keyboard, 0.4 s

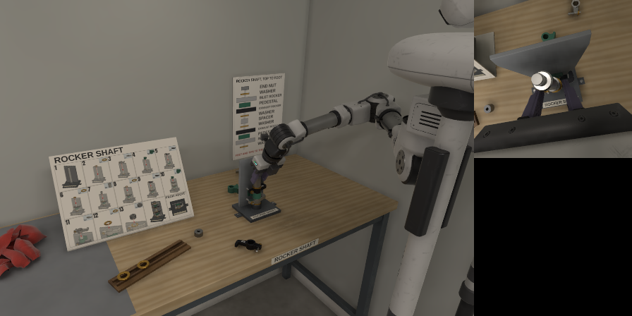R 84 517 1071, -27 86 42, 84 0 54, 37. Base. Camera 654, 0 38 93, 100 -1 0

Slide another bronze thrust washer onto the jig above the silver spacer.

> a17 r3 s66 k2 q10 l3 z8
